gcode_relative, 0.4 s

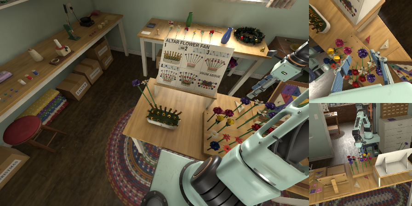R 524 -217 332, 0 13 -99, 89 -44 -6, 72. Base. Camera -12 157 788, 54 18 -82, 32 -95 0

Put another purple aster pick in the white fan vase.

G91 G1 X1.9 Y-7.8 Z-10.1 A0.2 B-0.1 C0.4 S71.8
